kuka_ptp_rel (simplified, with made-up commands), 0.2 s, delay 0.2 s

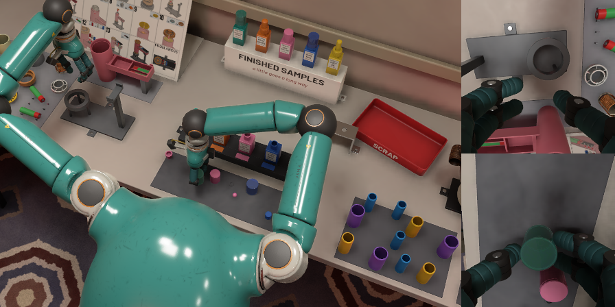R joints 143 33 -89 112 107 -75 99, 350 75 36, -2 0 -100, 99 13 -2, 27, tips 0 -23 146, 12 22 147, -12 20 147. L joints 150 108 -96 93 -74 108 97, 456 482 183, 0 0 -100, 17 99 0, 28, tips 0 23 146, 12 -22 147, -12 -22 146. Torso joints 282. Base. Camera -477 -301 1520, 52 18 -84, 35 -94 2

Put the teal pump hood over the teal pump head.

R: PTP_REL {A1 0.83, A2 0.51, A3 1.11, A4 -0.29, A5 1.36, A6 -1.12, A7 -0.45}
R: GRIP(11.5)
R: SET_thumb({thumb_x 0.0, thumb_y 0.7, thumb_z 0.5})
L: GRIP(28.3)
